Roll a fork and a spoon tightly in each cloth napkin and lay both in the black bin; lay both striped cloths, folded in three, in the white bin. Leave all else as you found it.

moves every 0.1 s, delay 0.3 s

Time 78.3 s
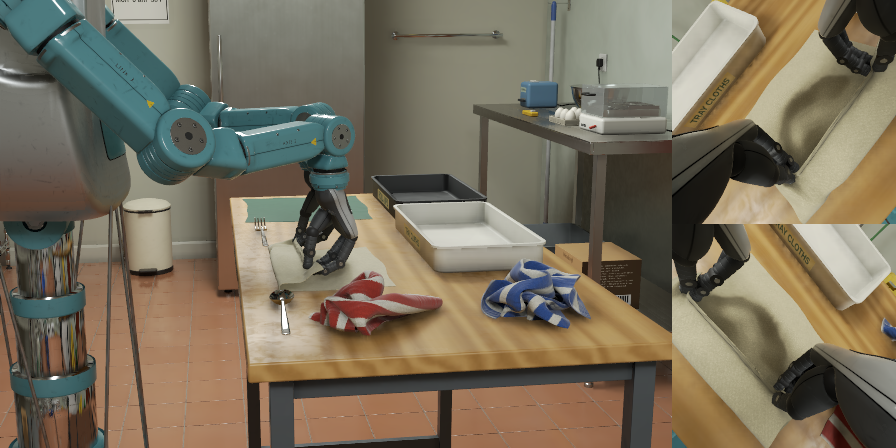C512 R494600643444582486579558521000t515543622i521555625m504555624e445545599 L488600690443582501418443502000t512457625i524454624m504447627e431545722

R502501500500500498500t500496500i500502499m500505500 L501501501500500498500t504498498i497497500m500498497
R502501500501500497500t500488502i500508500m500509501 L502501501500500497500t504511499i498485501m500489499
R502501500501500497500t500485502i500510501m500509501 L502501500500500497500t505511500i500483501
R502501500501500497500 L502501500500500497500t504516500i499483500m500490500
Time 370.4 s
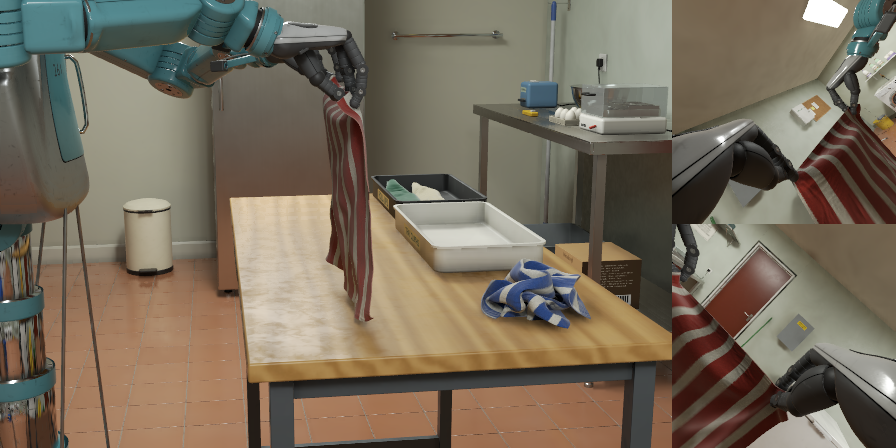C512 R509526577548587512584450523000t515541625i522550626m503546624e407500522 L501523638558567454447574541000t509450621i520463620m504444628e426525733

R507499507500490500500 L481504496500491501500
R507500507500490500500 L480504496501491501500
R507500507500490500500 L480504495501491501500
R507500506500491500500 L481504495501491501500e496511486
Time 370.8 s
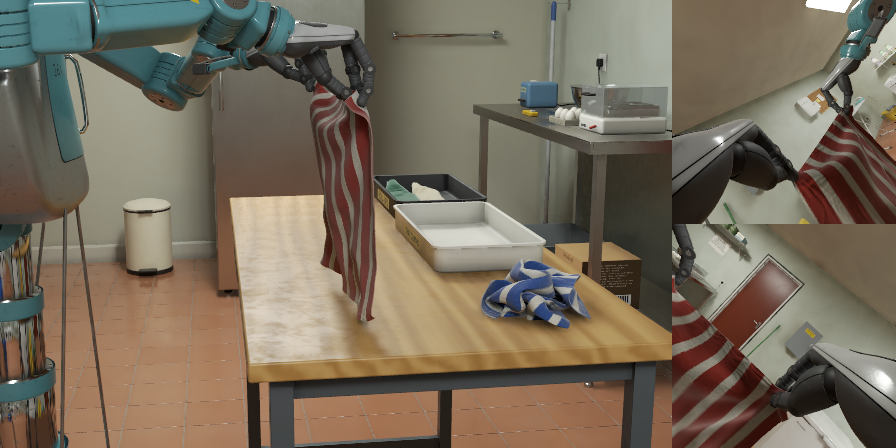C512 R512525579546587518580450533000t515541625i522550626m503546624e410500523 L494525637562568461442573535000t509450621i520463620m504444628e423532728

R507499506500491500500 L483504496501492501500
R506499506500492500500 L485504497501493501500
R505499505500493500500 L487503497500494501500
R504499504500494500500 L489502497500495501500
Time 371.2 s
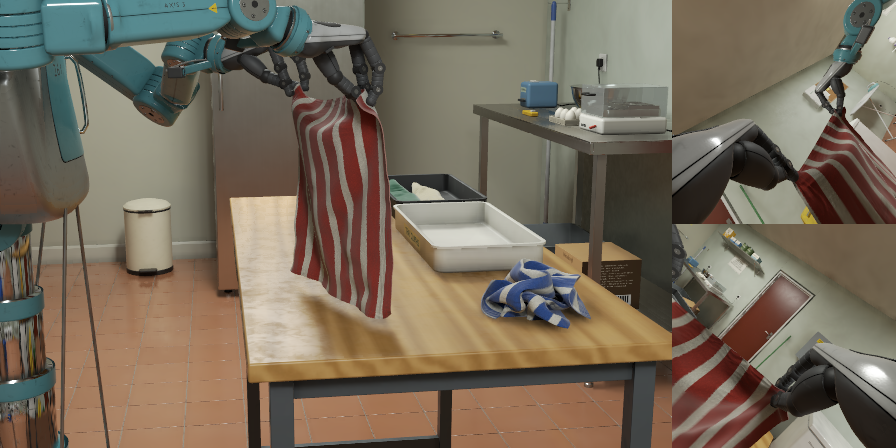C512 R515525582543587525575450544000t515541625i522550625m503546624e414501525 L486526636566569471437572528000t509450621i520463620m504444628e420537723

R503499502500496499500 L492502498501496501500
R502501502 L495503499501497500500
R506508505500499500500 L502508503500498501500
R510514508 L509514507500498501500
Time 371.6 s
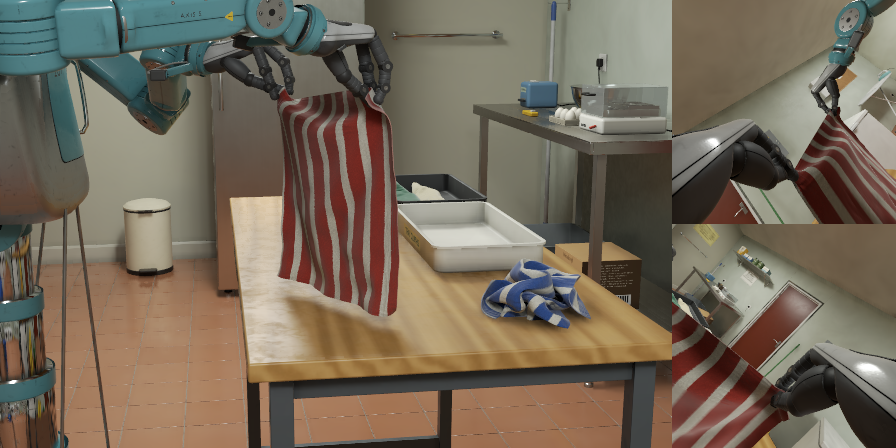C512 R517525585540587529570450551000t515541625i522550625m503546624e417502527 L481527635567570476433571523000t509450621i520462620m504444628e419540718

R512518510 L513518510500497501500
R513519509 L513519510500497501500
R513519509e511507511 L513518510500498501500e497500507
R513519510 L513518510501498501500
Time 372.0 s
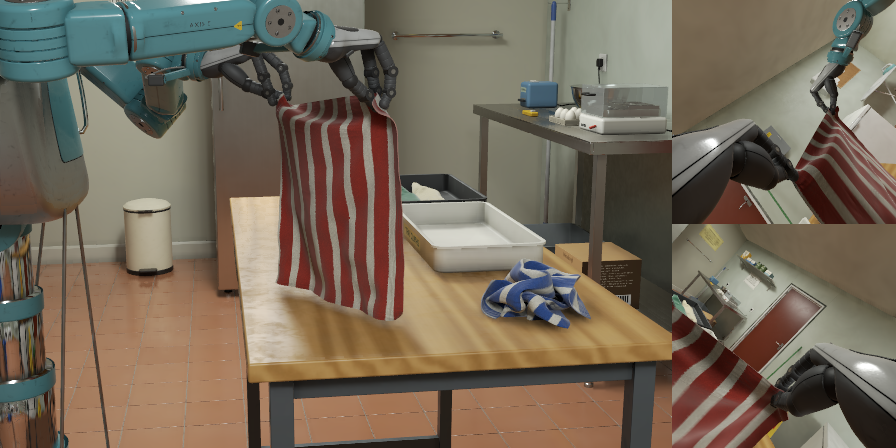C512 R520529587540587530569450552000t515541625i522550625m503546624e420505530 L482532637567571479432570521000t509450621i520462621m504444628e417542719

R513518510 L513519510501498501500
R513520510 L513520510500497502500
R513519510 L513519510
R513519510 L513519510500497501500
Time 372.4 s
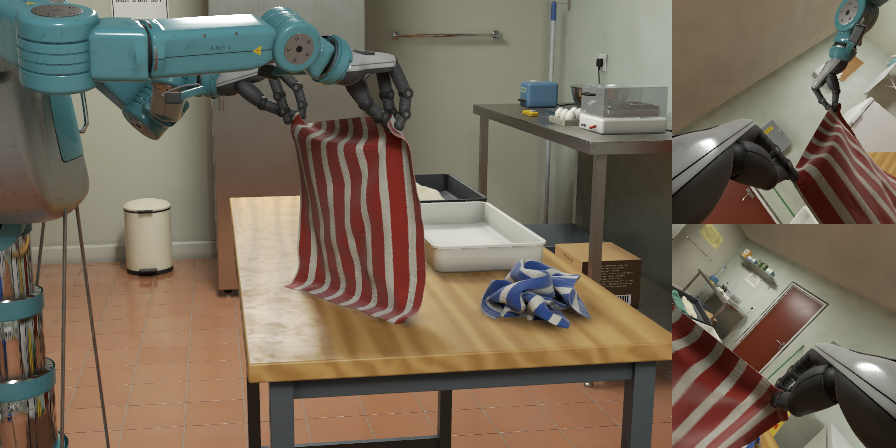C512 R525537591540587530569450552000t515541625i522550625m503546624e425509535 L488539641567572482430569519000t509450621i520462621m504444628e415542722

R513519510 L513519510501497501500
R513518510 L513518510500498501500
R513518509 L513517510500498501500e500500503
R513517509 L512517509500497501500e501499501
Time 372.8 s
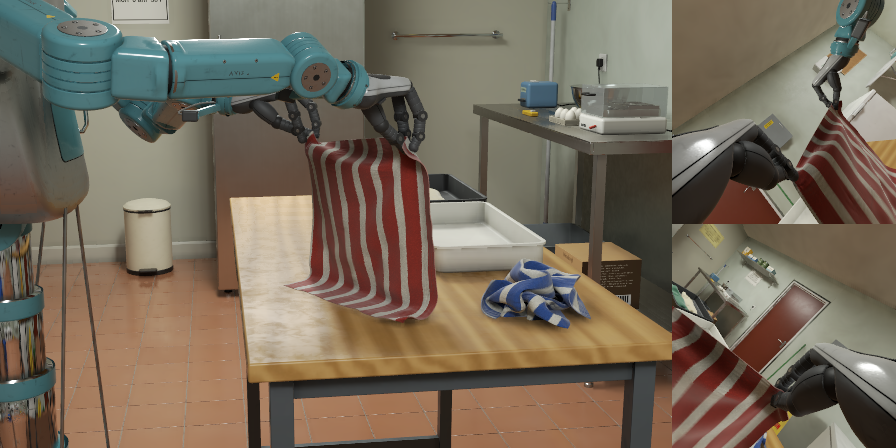C512 R531545595540587530569450552000t515541625i522550625m503546624e430514542 L494548645566574485428568516000t509449621i520462621m504444628e414544722

R512517509 L512517509501497501500
R511516509 L511516508500498501500
R510516508 L510516508500498501500
R510515507 L510515508500498501500
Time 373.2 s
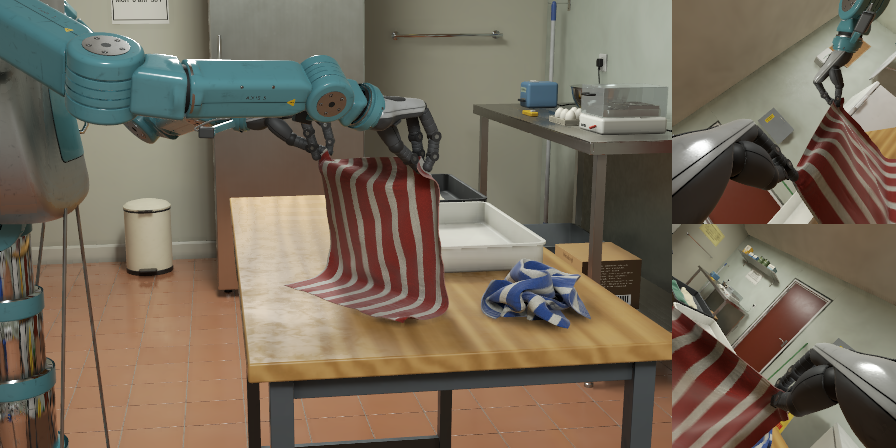C512 R536553599540587530569450552000t515541625i522550625m503546624e434518550 L499555649565575487427566514000t509449621i520462621m504444628e414544723

R510513507 L510513507500498501500
R509512507 L509512507500498501500
R508510506 L508511506
R507509505 L506509505501499501500
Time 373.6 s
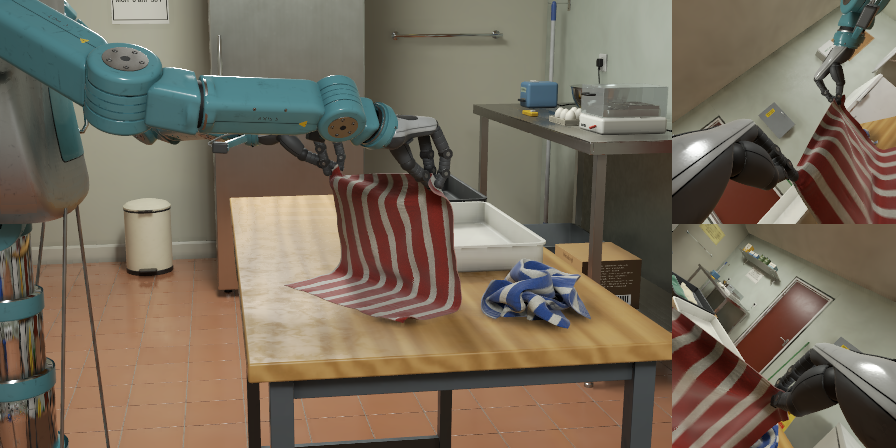C512 R541559603540587530569450552000t515541625i522550625m503546624e438521559 L504562652564576489425565512000t509449621i520462621m504444628e413545722

R504506503 L503505503
L501502501
R500500499
hold
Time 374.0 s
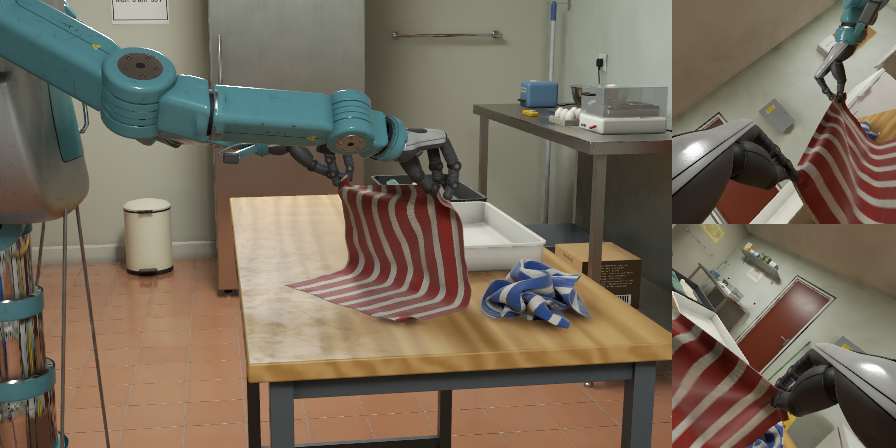C512 R544564605540587530569450552000t515541625i522550625m503546624e440523565 L507566655563577491424564511000t509449621i520462621m504444628e413545721

hold
R501499499t503527487i497481491
R501499497t502516493i498491496m502500499
R501499496t501497498i499509501m500513501
R502499496t500484500i500518500m501518501
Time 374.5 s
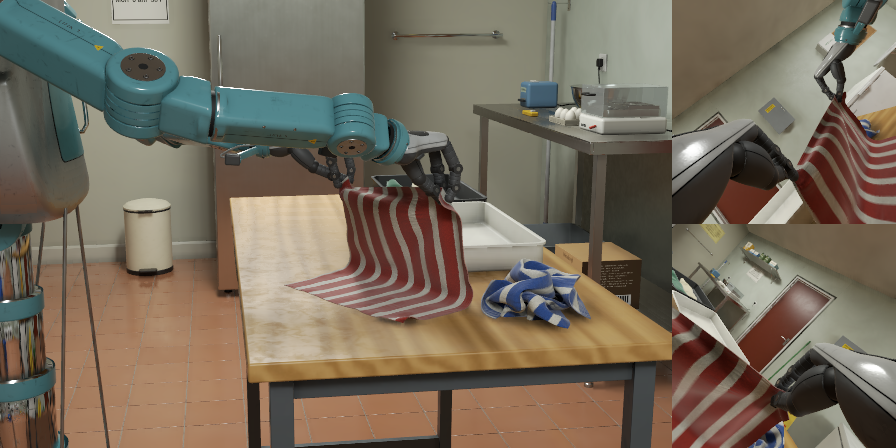C512 R544564605540587529569450552000t515541624i522550625m503546624e440522565 L507567655563577491424564511000t509449621i520462621m504444628e413545721

R502499497t499481501i499517500m501520501
R500499497t499496501i500502499m501503500
R491496490499502502500t500499500i500499499m500501500 L500500503499499500500
R481493484498505505500t500497500i500503499m500504500e485491458 L500500505
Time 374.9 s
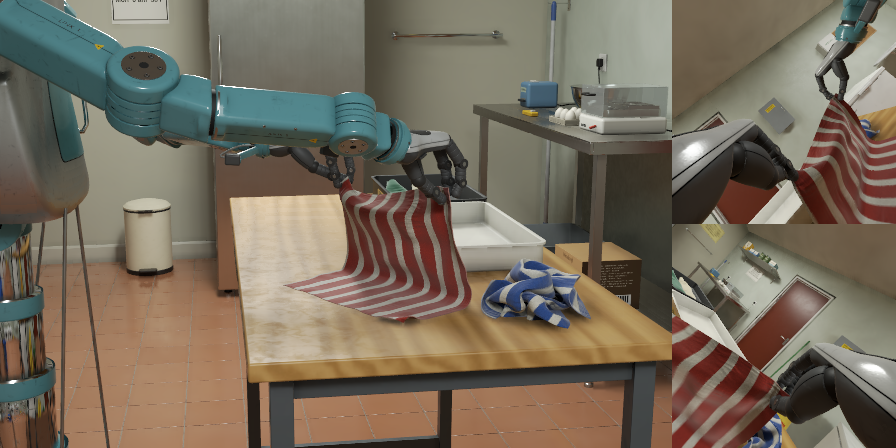C512 R545563603540587529569450552019t515530624i521565626m504563625e441522566 L507567655563577491424564511000t509449621i520462621m504444628e413545721

R471497488498507506500t500489500i500512500m500512500e482483452 L499500506500499500500
R465503497498507507500t500484500i500516500m500514500e482484459 L499500506
R462508505499506507500t500482500i500517500m500516500e481494470 L499501508500499500500
R463510509499506507500t500482500i500517500m500517500e481505479 L499502508500499500500
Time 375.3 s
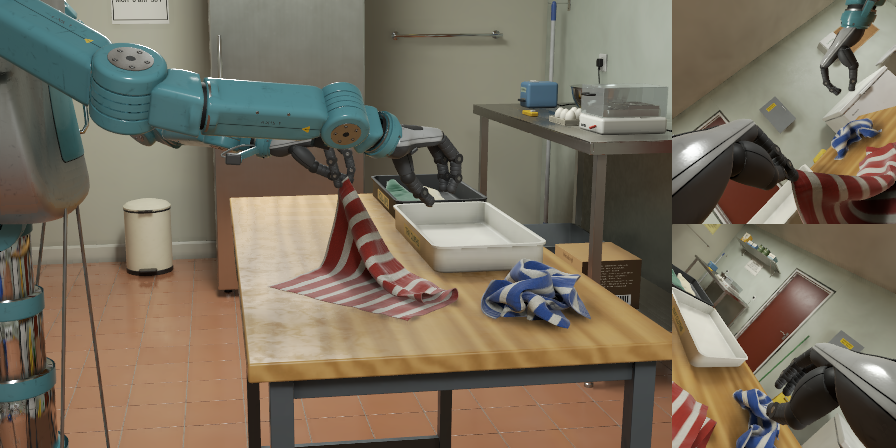C512 R538562598537589525575455549029t515525624i521569625m504569625e436518552 L507567656564577491424564510000t509449621i520462621m504444628e413545722

R463511512498507507500t500482500i500516500m500519500e482512487 L499501507500498500500
R463513514498508507500t501482499i500514500m500519500e484515492 L499501507
R464514516498508507500t501487499i500514499m500515500 L499500508500499500500
R465516518497508507500t500492499 L499501508500499500500
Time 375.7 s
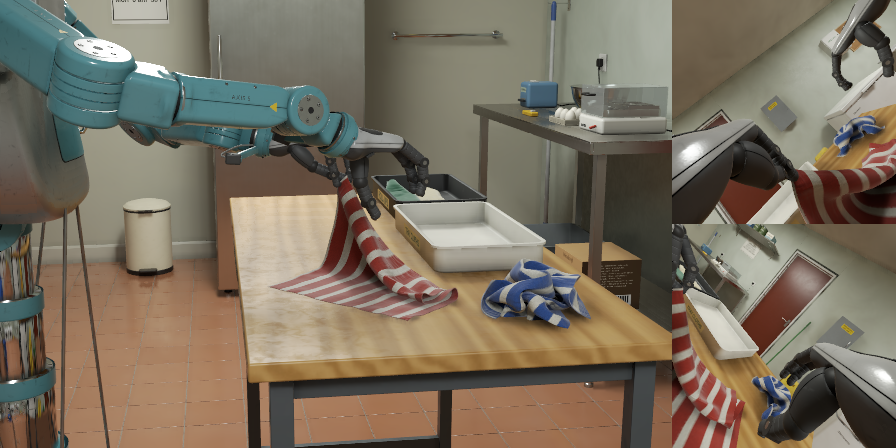C512 R522566602530593519583464543073t515503625i521591626m504591625e427519542 L506567660564577492424564509000t509449621i520462621m504444628e412545724

R466518521497508507500 L500501508
R467519522497508507500 L500501508500499500500
R469519522498508507500 L499501508500498500500
R470519523498507507500 L499501507
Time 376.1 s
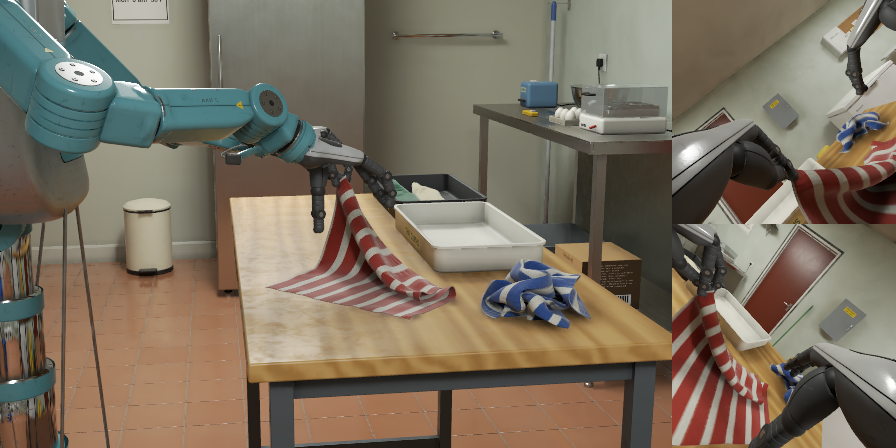C512 R506573609523597512591474533096t515489623i521605624m504605626e423526542 L506567663564577493424564508000t509449621i520462621m504444628e411546726

R473519523497507507500 L499501507
R475519523497507507500 L499501507500499500500
R477519523497506506500 L499501507e499498505
R480518523498506506500 L499500506500499500500e500498505
